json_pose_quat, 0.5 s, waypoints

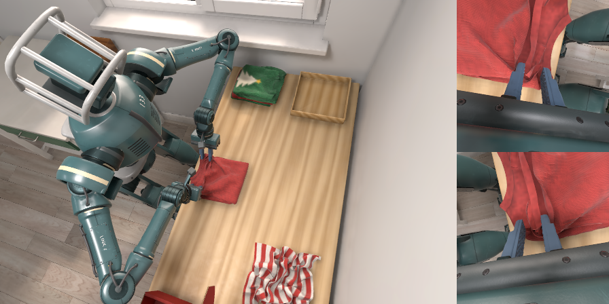R 263 -81 38, -1 44 -90, 100 0 -1, 26. L 261 59 40, -2 -43 -90, -100 1 2, 26. Base. Camera 627 -311 1045, -25 37 -89, 94 29 -14
{"right": {"position": [0.263, -0.081, 0.038], "rotation": [0.162, -0.690, -0.688, -0.154], "gripper": 0.026}, "left": {"position": [0.261, 0.059, 0.040], "rotation": [0.164, 0.688, -0.691, 0.150], "gripper": 0.026}, "base": [0.000, 0.000, 0.000]}

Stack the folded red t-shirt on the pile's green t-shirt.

{"right": {"position": [0.254, -0.081, 0.066], "rotation": [0.187, -0.688, -0.689, -0.127], "gripper": 0.046}, "left": {"position": [0.252, 0.059, 0.068], "rotation": [0.189, 0.687, -0.690, 0.127], "gripper": 0.047}}
